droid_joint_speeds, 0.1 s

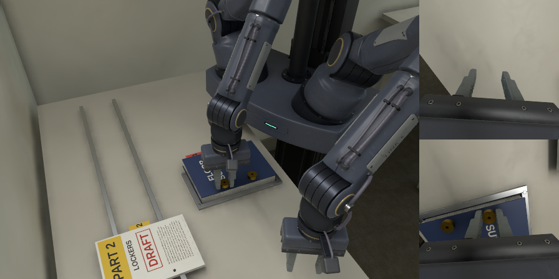R joints -68 73 -41 101 45 37 131, 374 66 793, 0 0 -100, 82 -58 0, 24. L joints 35 40 20 98 -46 47 -128, 462 352 831, 0 0 -100, 62 -79 0, 46. Torso joints 519. Base. Camera 893 497 1510, -56 -52 -65, -68 73 0

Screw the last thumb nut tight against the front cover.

[-0.08, 0.08, -0.14, -0.02, 0.17, 0.10, 0.60, 0.68, 0.00, 0.00, 0.00, 0.00, 0.00, 0.00, 0.00, 0.58, 0.000, 0.000, 0.000, 0.00]
